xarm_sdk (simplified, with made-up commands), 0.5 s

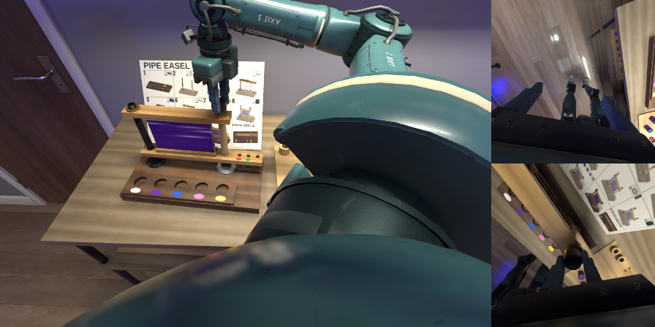R 392 -424 276, 0 1 -100, 12 -99 -1, 31. L 376 180 337, 0 0 -100, 0 -100 0, 110. Base. Head -56 48. Camera 73 -65 581, 37 -55 -74, -83 -56 0
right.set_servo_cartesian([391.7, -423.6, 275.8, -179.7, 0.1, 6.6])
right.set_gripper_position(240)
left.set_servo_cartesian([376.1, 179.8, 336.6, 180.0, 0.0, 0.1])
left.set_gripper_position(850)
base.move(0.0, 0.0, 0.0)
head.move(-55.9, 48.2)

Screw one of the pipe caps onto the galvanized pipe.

right.set_servo_cartesian([392.1, -423.4, 265.9, -179.7, 0.1, 6.7])
right.set_gripper_position(2)
left.set_servo_cartesian([376.1, 179.8, 336.4, 180.0, 0.0, 0.1])
base.move(0.1, 0.0, 0.0)
